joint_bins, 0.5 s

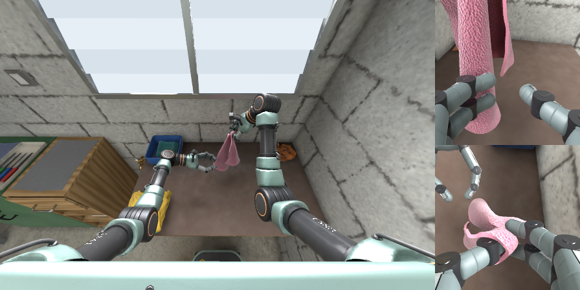R joints 35 -12 91 13 -107 11, 615 -72 362, 27 40 -88, 96 -6 27, 0, tips 0 -3 141, 12 5 144, -12 4 143. L joints 24 1 55 74 -81 -10, 555 22 200, 10 -95 -31, -99 -10 0, 24, tips 0 21 146, 12 -20 146, -12 -20 146. Torso joints 941. Base. Head 0 50. Camera 132 0 858, 64 0 -77, 0 -100 0

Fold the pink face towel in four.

128 128 128 128 128 128 0 128 128 128 128 128 128 128 128 128 128 128 128 128 128 128 49 128 128 128 128 128 128 128 128 128 128 128 128 128 128 128
